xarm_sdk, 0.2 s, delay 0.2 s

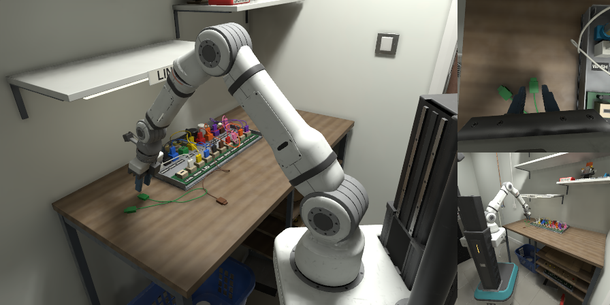R 567 -361 57, 29 -16 -94, -48 -88 0, 31. Base. Camera 268 553 651, 1 -88 -47, -100 1 -4
arm.set_servo_cartesian([566.6, -360.9, 56.7, -179.9, -19.5, -28.7])
arm.set_gripper_position(237)
base.move(0.0, 0.0, 0.0)

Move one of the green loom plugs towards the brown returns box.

arm.set_servo_cartesian([568.6, -361.5, 24.1, -179.9, -19.5, -28.6])
